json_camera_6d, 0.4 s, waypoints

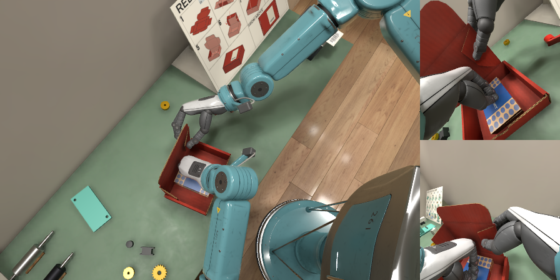R -60 4 678, -34 89 30, -92 -38 9, 7, tips 15 36 123, 21 56 124, 4 59 124. L -34 92 739, 2 32 95, 91 39 -16, 0, tips 13 -46 122, 22 -45 123, 5 -49 124. Base. Camera 770, 0 -32 -95
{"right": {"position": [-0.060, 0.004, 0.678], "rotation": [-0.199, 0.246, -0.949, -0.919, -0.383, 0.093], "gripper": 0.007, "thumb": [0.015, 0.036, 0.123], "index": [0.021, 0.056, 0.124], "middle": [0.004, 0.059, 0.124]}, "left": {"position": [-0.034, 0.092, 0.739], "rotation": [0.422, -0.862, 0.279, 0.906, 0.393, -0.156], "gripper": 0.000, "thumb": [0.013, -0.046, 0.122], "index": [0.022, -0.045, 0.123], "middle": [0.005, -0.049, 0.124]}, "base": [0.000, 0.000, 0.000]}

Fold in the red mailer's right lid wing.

{"right": {"position": [-0.060, 0.004, 0.679], "rotation": [-0.200, 0.246, -0.948, -0.920, -0.381, 0.095], "gripper": 0.001, "thumb": [0.015, 0.038, 0.122], "index": [0.021, 0.055, 0.123], "middle": [0.004, 0.059, 0.125]}, "left": {"position": [-0.035, 0.098, 0.750], "rotation": [0.420, -0.861, 0.286, 0.907, 0.388, -0.163], "gripper": 0.000, "thumb": [0.018, -0.065, 0.113], "index": [0.019, -0.034, 0.118], "middle": [0.005, -0.042, 0.121]}, "base": [0.000, 0.000, 0.000]}
